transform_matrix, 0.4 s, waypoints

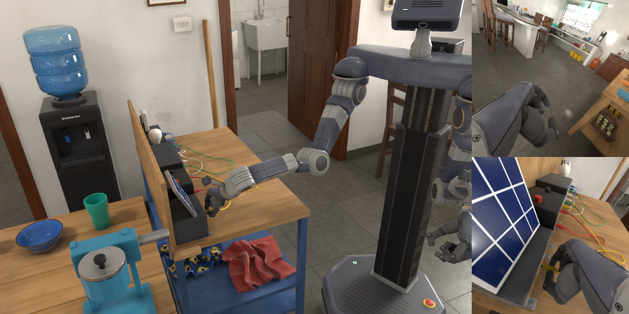R 641 -392 40, 37 -16 -92, -41 -91 0, 0, tips 17 35 106, 19 57 108, 6 45 63, -11 44 56, -22 42 51. L 450 270 151, 58 -59 -57, -71 -70 0, 12, tips 17 -28 107, 18 -67 107, 6 -43 74, -10 -40 66, -22 -40 59. Base. Camera 1265 475 815, -59 -66 -46, -73 69 -6
right matrix: 0.834 -0.413 0.366 0.641 -0.379 -0.911 -0.164 -0.392 0.401 -0.002 -0.916 0.040; gripper: 0.000; thumb: 0.017 0.035 0.106; index: 0.019 0.057 0.108; middle: 0.006 0.045 0.063; ring: -0.011 0.044 0.056; little: -0.022 0.042 0.051
left matrix: 0.403 -0.711 0.576 0.450 -0.404 -0.704 -0.585 0.270 0.821 0.004 -0.571 0.151; gripper: 0.012; thumb: 0.017 -0.028 0.107; index: 0.018 -0.067 0.107; middle: 0.006 -0.043 0.074; ring: -0.010 -0.040 0.066; little: -0.022 -0.040 0.059
base: 0.000 0.000 0.000

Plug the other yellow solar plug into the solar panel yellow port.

right matrix: 0.833 -0.411 0.370 0.653 -0.377 -0.912 -0.165 -0.395 0.405 -0.002 -0.914 0.044; gripper: 0.001; thumb: 0.021 0.059 0.090; index: 0.024 0.034 0.090; middle: 0.006 0.045 0.062; ring: -0.010 0.044 0.055
left matrix: 0.415 -0.700 0.581 0.450 -0.401 -0.714 -0.574 0.270 0.817 0.006 -0.577 0.151; gripper: 0.013; index: 0.017 -0.067 0.107; little: -0.021 -0.040 0.058
